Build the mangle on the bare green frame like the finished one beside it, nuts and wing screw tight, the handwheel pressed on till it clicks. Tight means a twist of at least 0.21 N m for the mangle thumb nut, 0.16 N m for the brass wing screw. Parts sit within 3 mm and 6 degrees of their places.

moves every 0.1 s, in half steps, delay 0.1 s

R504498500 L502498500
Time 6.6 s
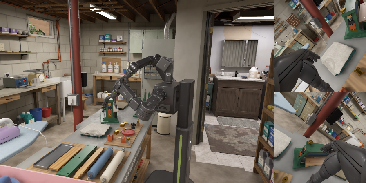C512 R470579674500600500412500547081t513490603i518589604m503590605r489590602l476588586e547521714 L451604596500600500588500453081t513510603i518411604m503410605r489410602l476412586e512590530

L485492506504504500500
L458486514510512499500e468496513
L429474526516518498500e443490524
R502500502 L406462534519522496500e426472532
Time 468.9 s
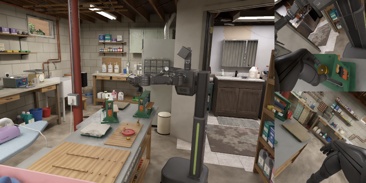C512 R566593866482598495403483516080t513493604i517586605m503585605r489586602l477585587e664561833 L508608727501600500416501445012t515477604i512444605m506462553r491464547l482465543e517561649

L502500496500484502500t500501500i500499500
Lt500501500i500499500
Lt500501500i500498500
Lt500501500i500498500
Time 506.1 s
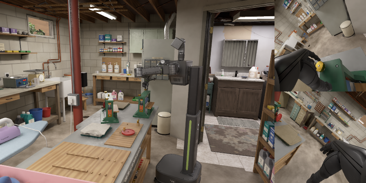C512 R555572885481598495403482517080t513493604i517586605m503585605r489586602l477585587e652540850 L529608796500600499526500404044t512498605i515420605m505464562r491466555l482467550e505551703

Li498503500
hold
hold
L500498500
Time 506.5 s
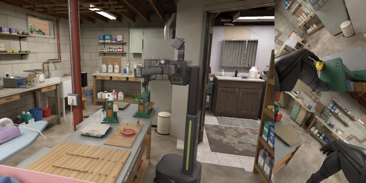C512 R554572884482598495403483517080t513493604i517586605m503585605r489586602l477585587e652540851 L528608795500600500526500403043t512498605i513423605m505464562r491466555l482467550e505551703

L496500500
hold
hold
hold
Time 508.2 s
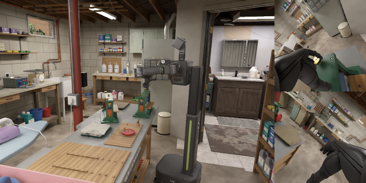C512 R556572884481598495403482517080t513493604i517586605m503585605r489586602l477585587e652540851 L530608788500600500523500403044t512498605i525419605m505464562r491466555l482467550e504550697

L486506541i481510499
L490506535i479507499
Li480504498
Li486509498
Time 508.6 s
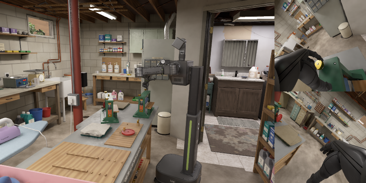C512 R555572884481598496403482517080t513493604i517586605m503585605r489586602l477585587e651540851 L529608794500600500523500403042t512498605i518424606m505464562r491466555l482467550e505550702

Li493507499
hold
Li493504499
L515496494i494505499
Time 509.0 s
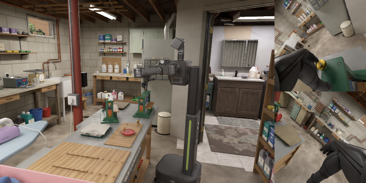C512 R554572884482598496403483517080t513493604i517586605m503585605r489586602l477585587e652540851 L527609795500600500526500403041t512498605i510426605m505464562r491466555l482467550e505551703

L530498483i494505499
L537498472i495505499
L534498461
L517498458i496511500
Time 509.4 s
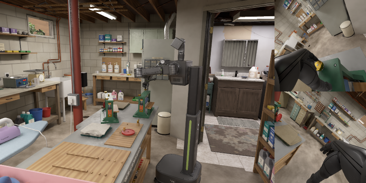C512 R554572884482598495403483517080t513493604i517586605m503585605r489586602l477585587e652540851 L530608794500600500526500404044t512498605i509419604m505464562r491466555l482467550e505551703

L493498455i497515501e492492465
L468498460i498519502e492488465
L447498470i498521502e493486471
L441498486i495524502
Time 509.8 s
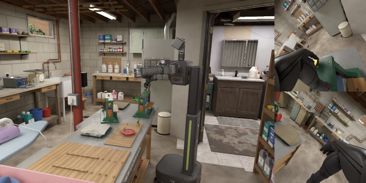C512 R556572885481598495403482517080t513493604i517586605m503585605r489586602l477585587e652540851 L533608790500600500524500403048t512498605i514412603m505464562r491466555l482467550e504551699

L448500500i492527501
L462502518i487528500
L480502532i483527499
L490502533i481526499
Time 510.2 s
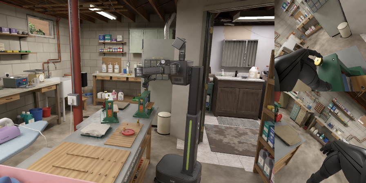C512 R556572884481598495403482517080t513493604i517586605m503585605r489586602l477585587e652540851 L529608791500600500522500402045t512498605i527419605m505464562r491466555l482467550e504550698

L498502520i486528498
Li498522498
L514498500i497515498
Li497512499
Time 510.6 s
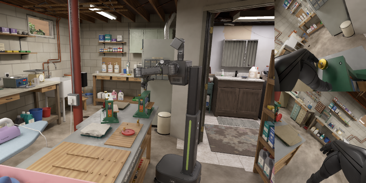C512 R553572884482598496403483517080t513493604i517586605m503585605r489586602l477585587e652540851 L525609795500600500526500403038t512498605i511432605m505464562r491466555l482467550e505550702

Li497511499
Li497511499
L505496494t500497500i499506499
L505478494t500492500i501500500
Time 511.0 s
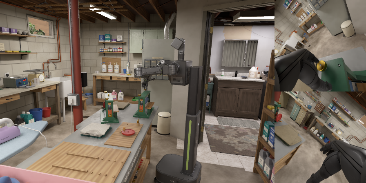C512 R555572884482598495403483517080t513493604i517586605m503585605r489586602l477585587e652540850 L527608796500600500527500404039t512498605i510430606m505464562r491466555l482467550e505551703

L502464496t500499500i502501500
L499464512t501496500i503506500m500500499r500500499l501500499
L493480525t501494500i503510499m500500497r500500497l501500498
L493504525t500490500i501511499
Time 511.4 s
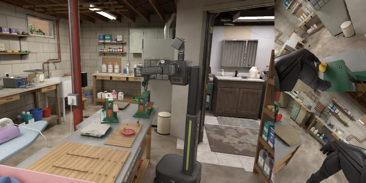C512 R555572884481598496403483517080t513493604i517586605m503585605r489586602l477585587e652540850 L527605796500600500526500404035t512494605i512430605m505464562r491466555l482467550e505549704

L494520515t500489499i500511499m500500497l501500498e506504519
L498528504t499499500i499497501m500500503r500500502l500500502e505512511
L500526498t500502500r500500502l500500502e503510506
L503518494m500500502e502514500
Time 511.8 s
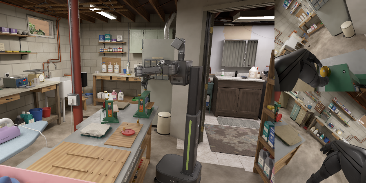C512 R554572884482598495403483517080t513493604i517586605m503585605r489586602l477585587e652540851 L526606800500600500526500403019t513484604i513441605m505464559r491466553l483467548e506549707

Lm500500501r500500501e502508502
L500504496
hold
hold
